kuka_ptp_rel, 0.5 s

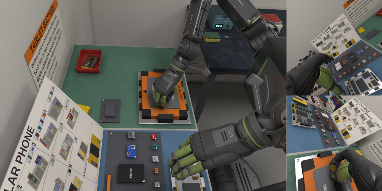R joints 131 29 -139 123 68 -25 64, 424 -60 41, 0 0 -100, 74 67 0, 12, tips 14 32 124, 24 58 126, 6 59 125, -10 42 56, -22 42 51. L joints 113 70 -72 118 88 -96 47, 409 297 247, 0 0 -100, -100 0 0, 96, tips 15 12 123, 21 -106 124, 4 -106 125, -13 -107 122, -28 -104 102. Torso joints 337. Base. Camera 575 534 710, -7 -68 -73, -100 3 7

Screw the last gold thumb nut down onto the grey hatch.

R: PTP_REL {A1 -5.11, A2 -10.43, A3 11.52, A4 0.49, A5 2.68, A6 -37.84, A7 49.18}
R: GRIP(0.6)
L: PTP_REL {A1 -0.10, A2 0.05, A3 -0.05, A4 0.01, A5 -0.07, A6 0.11, A7 -0.04}
